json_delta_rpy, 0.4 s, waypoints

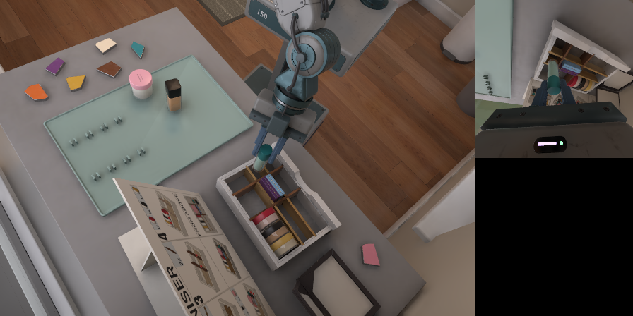R 566 207 134, 37 8 -92, -21 98 0, 25. Camera 904 291 721, -44 -18 -88, -60 78 14

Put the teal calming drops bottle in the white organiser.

{"arm": {"position": {"x": 0.2, "y": 1.3, "z": -9.3}, "rotation": {"roll": 0.0, "pitch": 0.5, "yaw": -0.6}, "grip": 0.00}}
